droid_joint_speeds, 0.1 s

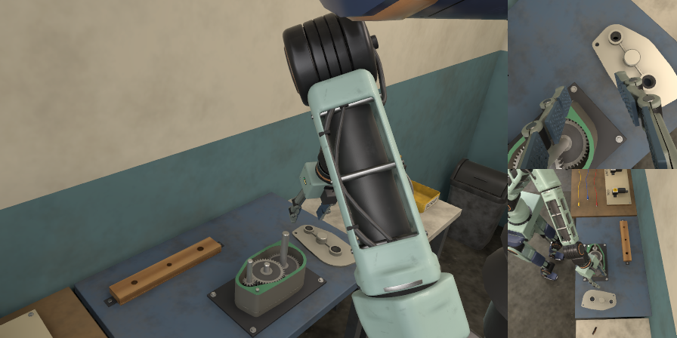R joints -5 36 -40 108 66 30 113, 576 -237 146, 45 -10 -89, -22 -98 0, 60. Torso joints 413. Camera -118 293 717, 78 -42 -47, -45 -89 4

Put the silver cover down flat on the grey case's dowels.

[0.22, 0.55, 0.05, -0.44, 0.31, -0.20, 0.50, 0.57, -0.010]
